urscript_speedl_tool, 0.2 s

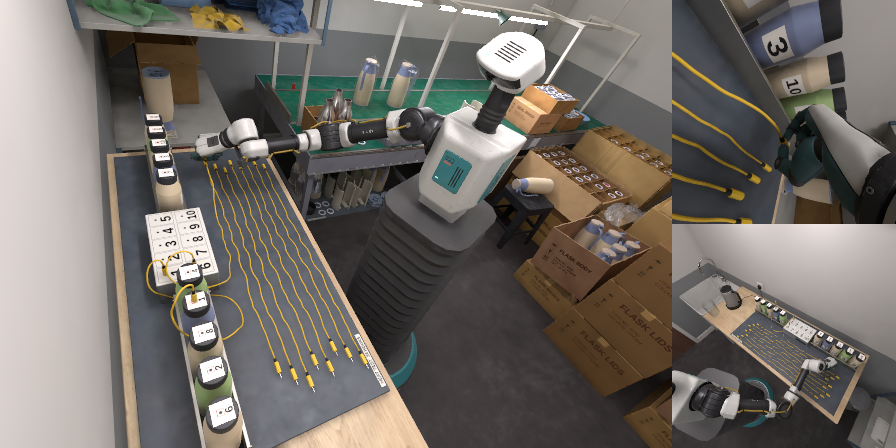R -316 778 1041, -27 86 44, -91 -8 -41, 1, tips 18 37 105, 18 60 107, 6 46 62, -10 43 56, -22 42 51. Base. Camera 870, 15 68 71, 98 -21 0

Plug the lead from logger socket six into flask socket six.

speedl(in_tool([0.164, -0.019, -0.220, -0.09, 0.70, 0.47]), a=5)
rq_move(255)
set_thumb([0.000, 0.014, -0.005])
set_index([0.002, -0.010, -0.006])
set_middle([0.000, 0.000, 0.000])
set_ring([0.000, 0.000, 0.000])
set_little([0.000, 0.000, 0.000])
set_base([0.000, 0.000, 0.00])
